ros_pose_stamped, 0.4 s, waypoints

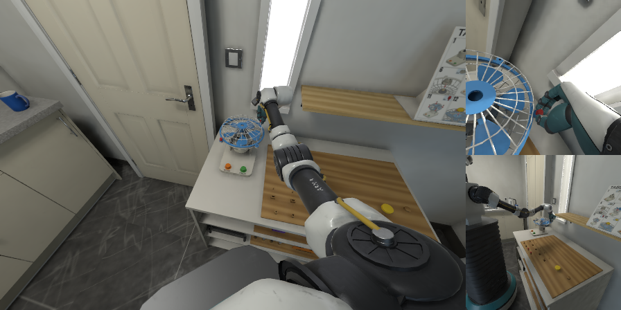R 648 -491 181, 3 1 -100, 97 -23 3, 5, tips 15 34 124, 25 55 125, 6 53 125, -10 43 56, -22 42 51. Base. Head -26 47. Camera 71 -39 705, 60 -30 -74, -44 -90 1
pose: {position: {x: 0.6482, y: -0.4912, z: 0.1807}, orientation: {x: 0.783, y: 0.622, z: 0.015, w: 0.006}}
gripper: {position: 0.0055}
thumb: {thumb_x: 0.0150, thumb_y: 0.0338, thumb_z: 0.1241}
index: {index_x: 0.0248, index_y: 0.0552, index_z: 0.1255}
middle: {middle_x: 0.0065, middle_y: 0.0532, middle_z: 0.1249}
ring: {ring_x: -0.0098, ring_y: 0.0434, ring_z: 0.0562}
little: {little_x: -0.0221, little_y: 0.0421, little_z: 0.0507}
base: {forward: 0.0000, left: 0.0000, turn_left: 0.000}
head: {pan: -0.455, tilt: 0.822}

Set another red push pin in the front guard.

pose: {position: {x: 0.6471, y: -0.4915, z: 0.1770}, orientation: {x: 0.783, y: 0.622, z: 0.013, w: 0.004}}
gripper: {position: 0.0217}
thumb: {thumb_x: 0.0149, thumb_y: 0.0286, thumb_z: 0.1241}
index: {index_x: 0.0243, index_y: 0.0660, index_z: 0.1245}
middle: {middle_x: 0.0065, middle_y: 0.0636, middle_z: 0.1249}
ring: {ring_x: -0.0098, ring_y: 0.0424, ring_z: 0.0592}
little: {little_x: -0.0221, little_y: 0.0411, little_z: 0.0537}
